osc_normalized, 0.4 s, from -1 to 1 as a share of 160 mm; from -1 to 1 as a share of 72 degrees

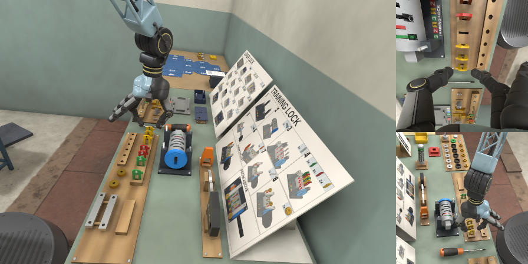R 660 136 70, -4 1 -100, -98 18 4, 40, tips 0 -32 176, 30 124 157, 0 31 178, -30 125 157. Camera 637 -551 487, 24 80 -54, 97 -21 12

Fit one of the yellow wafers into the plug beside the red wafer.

[-0.002, -0.003, -0.071, 0.000, 0.000, 0.000, 0.47, 0.000, 0.000, 0.000, 0.000, 0.000, 0.000, 0.000, 0.000, 0.000, 0.000, 0.000, 0.000]
